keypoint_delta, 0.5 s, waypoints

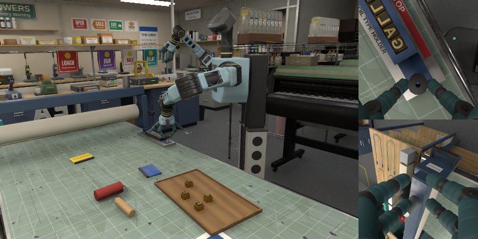R -113 59 1842, -52 82 24, 63 56 -54, 18, tips 19 -17 131, 19 17 131, -19 17 131, -19 -17 131. L -82 449 1372, -5 93 37, 99 0 15, 112, tips 19 92 115, 19 -92 115, -19 -19 132, -19 19 132. Base. Camera 514, -1 26 97, 100 3 0

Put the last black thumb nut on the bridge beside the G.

R499499500504504497498499502t500500500i500500501m500500501r500501499 L502506502t500500500i500500499m500510497r500491497 B500500500
